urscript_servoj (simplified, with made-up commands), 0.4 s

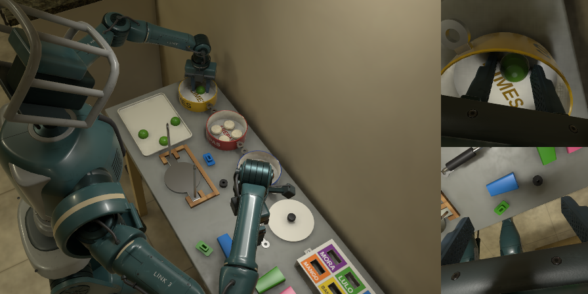R joints 100 67 -88 120 -82 97 -120, 380 -280 247, 1 0 -100, -12 -99 0, 110. L joints 81 44 -107 58 -83 67 71, 555 385 24, 0 0 -100, 84 -55 0, 43. Torso joints 396. Base. Camera 63 -684 1214, 29 53 -80, 90 -44 4
right: servoj([1.7372, 1.1753, -1.5399, 2.1011, -1.4280, 1.6936, -2.0882])
right: rq_move(0)
left: servoj([1.4145, 0.7714, -1.8701, 1.0209, -1.4536, 1.1649, 1.2337])
left: rq_move(156)
set_torso([0.396])
set_base([0.000, 0.000, 0.0000])

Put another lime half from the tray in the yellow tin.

right: servoj([1.7363, 1.1758, -1.5406, 2.1026, -1.4294, 1.6922, -2.0875])
left: servoj([1.5481, 0.8539, -1.9007, 1.1857, -1.4544, 1.2443, 1.3064])
